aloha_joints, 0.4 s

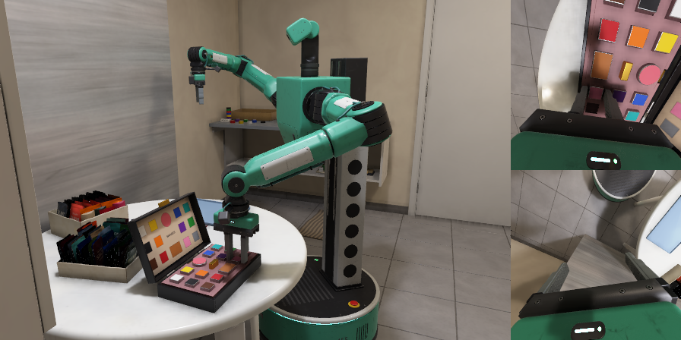R joints 140 63 -118 114 -64 97 -132, 467 -338 1107, 0 0 -100, 0 100 0, 110. L joints 96 83 -116 91 -90 69 58, 489 617 773, 1 0 -100, 77 -64 1, 32. Torso joints 555. Base. Camera 665 1563 1258, -23 -94 -25, -97 24 -1
[1.671, 1.443, -2.029, 1.587, -1.565, 1.203, 1.019, 0.29, 2.436, 1.097, -2.052, 1.996, -1.111, 1.700, -2.307, 1.00, 0.555, 0.000, 0.000, 0.000]

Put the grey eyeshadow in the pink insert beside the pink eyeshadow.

[1.701, 1.466, -1.997, 1.635, -1.579, 1.265, 1.047, 0.29, 2.436, 1.098, -2.052, 1.996, -1.111, 1.700, -2.307, 1.00, 0.555, 0.000, 0.000, 0.000]
